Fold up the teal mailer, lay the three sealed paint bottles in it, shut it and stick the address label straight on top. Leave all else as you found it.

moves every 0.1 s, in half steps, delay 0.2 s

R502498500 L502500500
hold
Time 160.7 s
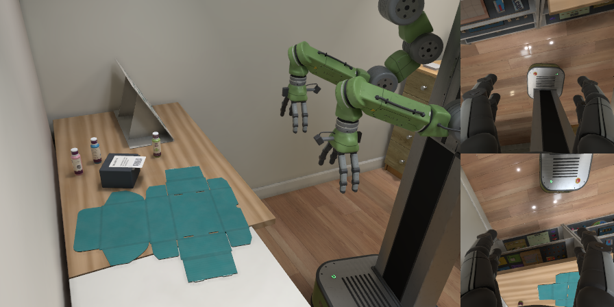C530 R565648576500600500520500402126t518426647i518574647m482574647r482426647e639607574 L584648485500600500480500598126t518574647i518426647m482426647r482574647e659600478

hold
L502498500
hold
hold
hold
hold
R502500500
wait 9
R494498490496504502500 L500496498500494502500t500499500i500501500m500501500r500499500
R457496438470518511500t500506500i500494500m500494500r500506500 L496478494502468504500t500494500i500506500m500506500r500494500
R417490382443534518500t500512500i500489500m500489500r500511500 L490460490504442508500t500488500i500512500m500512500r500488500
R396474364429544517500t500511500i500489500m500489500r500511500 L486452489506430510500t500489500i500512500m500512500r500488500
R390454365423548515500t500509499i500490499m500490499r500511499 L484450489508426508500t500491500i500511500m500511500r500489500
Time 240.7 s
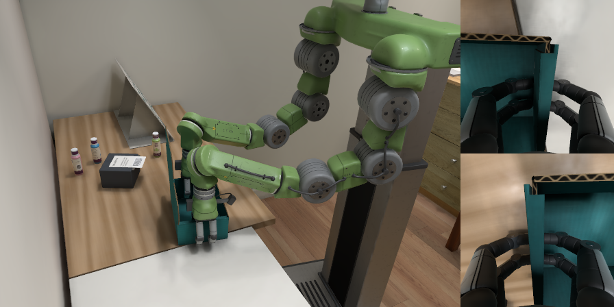C530 R472688510495600499523500403005t518490628i518511628m482511629r482490628e541644545 L486688457498600493523493403011t518514631i518486631m482486631r482513631e562641465

Lr500499500
hold
hold
hold
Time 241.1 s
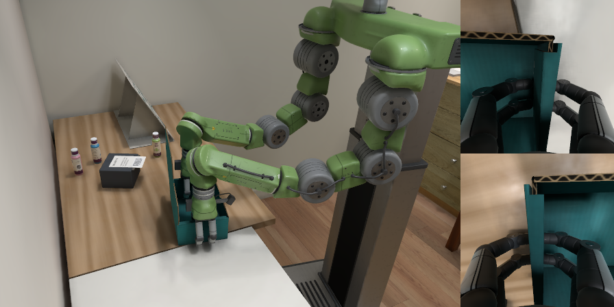C530 R472687510496600498523500403005t518490629i518511628m482511629r482490629e541644545 L486688457499600492524493403011t518514631i518486631m482486631r482514631e562641465

R506512505500500498500 L502500500498500500500
R510520505502500498500t500514491i500479486m500478484r500522485 L502500502496500500500
R511522507t500514490i500478485m500477483r500523484 L500502502496500500500
L500502502496500500500
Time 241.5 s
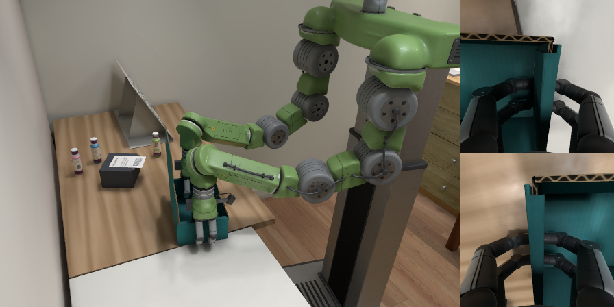C530 R472688510495600498523499403005t518490628i518511628m482511629r482490628e541644545 L486688457499600491524492403011t518514631i518486631m482486631r482514631e562641465

R512520505500500496500
hold
hold
L502488500
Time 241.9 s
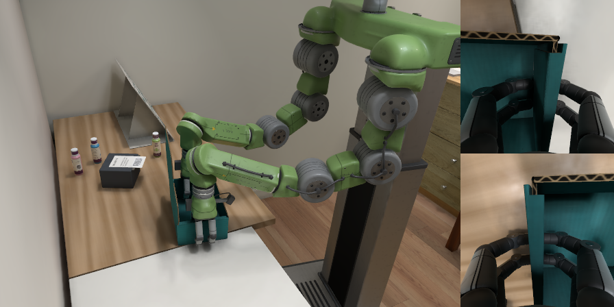C530 R472688510495600499523500403005t518490628i518511628m482511629r482490628e541644545 L486688457499599489523490403011t518514631i518486631m482486631r482514631e562641466

L502480500t500498500i500502500m500502500r500498500
L502488498t500496498i500505497m500505497r500494497
L502500498t500493496i500510494m500510494r500489494
L502506500496500498500t500492495i500512493m500512493r500487492
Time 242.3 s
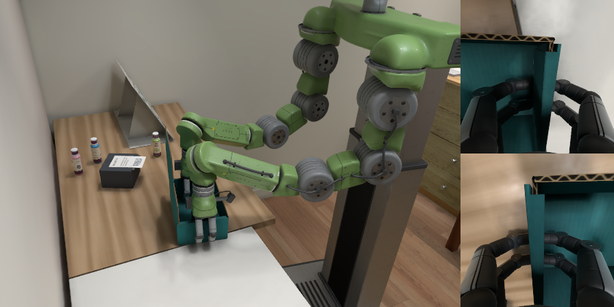C530 R472688510496600499523500403005t518490628i518511628m482511629r482490628e541644545 L486686457499599489524490403011t518513631i518487631m482487631r482513631e562640466

L502506500494500497500t500495497i500510495m500509495r500491495
L502508500494500499500t500496498i500508497m500508497r500493497
L502512500492500499500t500497498i500507497m500506498r500494497
L502514500492500497500t500497499i500505499r500495498
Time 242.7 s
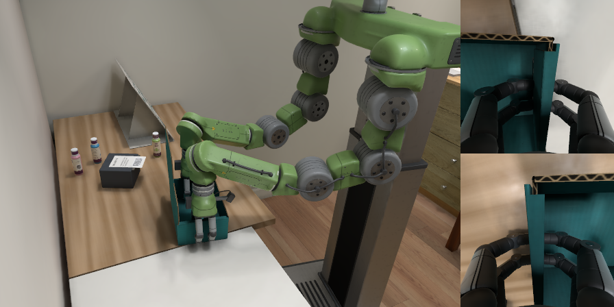C530 R472688510496600499523500403005t518490628i518511628m482511629r482490628e541644545 L486686456500599487523488404005t518510629i518489629m482489629r482510629e562640466

L502518498492500495500t500498499m500505499
L502520498492500497500i500504499m500504499r500495498
L502522498492500497500
Lt500497499i500505499r500494498
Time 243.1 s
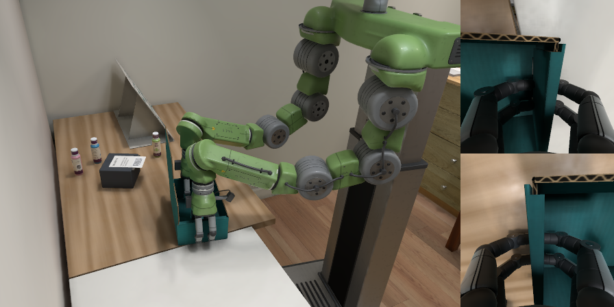C530 R472688510495600499523500403005t518490628i518511628m482511629r482490628e541644545 L486687456500598482523483404006t518511629i518489629m482489628r482511629e561640467

hold
Lt500496498i500506498m500506498r500493497
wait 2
R506512505 L504506500
R502504502500500500500t500511493i500483489m500481488r500518488 L504500500500500500500t500497499i500505499m500505499r500494498
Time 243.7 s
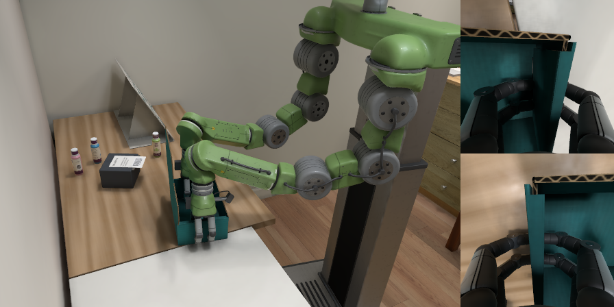C530 R472688510496600499523500403005t518490628i518511628m482511629r482490628e541644545 L486688456501598479523480405006t518511629i518489629m482489628r482511629e561640467

R502502502t500504498i500493497m500493497r500507497 Lt500499499i500502499m500502499r500498499
Rt500499500i500499500m500500501r500501500 Lt500501500i500500499m500500499r500501500
Rt500498500i500501500m500501500r500499500 L502502502i500499499m500499499
Rt500498500i500502500m500502500r500498500 Lt500502500i500498500m500498500r500502500
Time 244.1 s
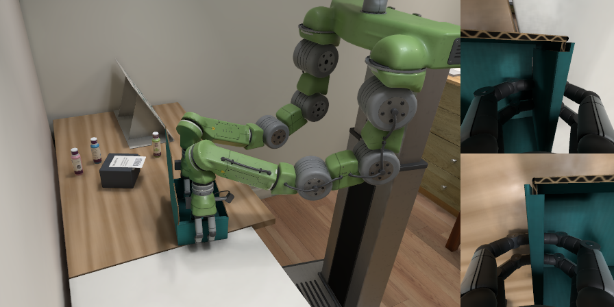C530 R472687510495600499523500403005t518490629i518511628m482511629r482490629e541644545 L486688456500598480523480405007t518512629i518489629m482489629r482511630e561640467

Rt500498500i500502500m500502500r500497500 Lt500503500i500497500m500497500r500502500
Rt500494500i500506500m500506500r500494500 Lt500507501i500494501m500494501r500506500
Rt500490501i500511501m500511500r500490501 Lt500509501i500491501m500491501r500509500
Rt500491502i500510502m500509501 Lr500508501
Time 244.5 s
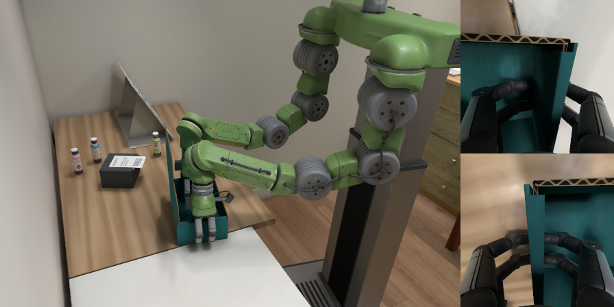C530 R472688510496600499523500403010t518487629i518513628m482513629r482487629e541644545 L486688456501598479523480405012t518515630i518486629m482486629r482514630e561640467

Ri500506502 Li500494501m500495501
Rr500497501 Lm500497501
hold
hold
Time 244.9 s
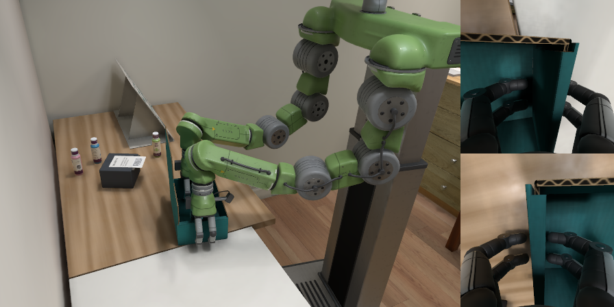C530 R472688510496600499523500403030t518477631i518523630m482523630r482478630e541644545 L486688456501598479523480405029t518523630i518478630m482478630r482522630e561640467

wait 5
R502494500 L502494500
R502468500 L502468500
R502442500 L502440500
R502428500 L504428500
R504428502t500498500i500502500m500502500r500497500 L504426498500500502500t500502500i500498500m500498500r500503500
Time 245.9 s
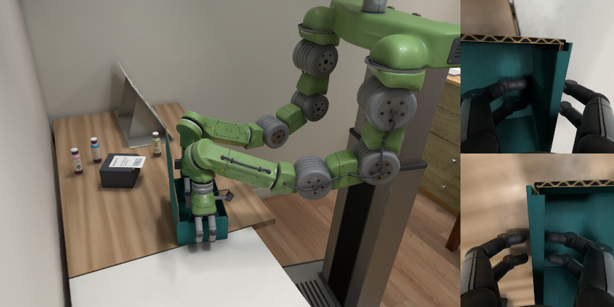C530 R472683510496600499523500403030t518477631i518523630m482523630r482478630e541641545 L486683456500598479523480405030t518523630i518477630m482477630r482522630e561637467

R502432518499500508500t500495500i500505500m500505500r500494500e507462509 L509432485501500508500t500505500i500495500m500495500r500506500e496482500
R503436536496500518500r500495500 L517436469505502516500r500505500
R505442557494500526500e519498516 L527442450507504529500e558504479
R508446571493500534500e555520541 L536446435511504537500
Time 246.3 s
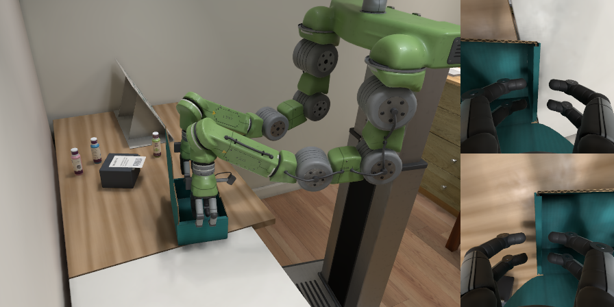C530 R472670512493600498523500403034t518475631i518525631m482524630r482475630e541635545 L486670455498598480524481405033t518525630i518476630m482476630r482525631e561633467

R508450573493500536500 L536450433511504539500
R506458563493500532500 L531456443509504535500
R502472542496500520500 L519470462506502525500
R500488524499502510500 L508486479501502512500
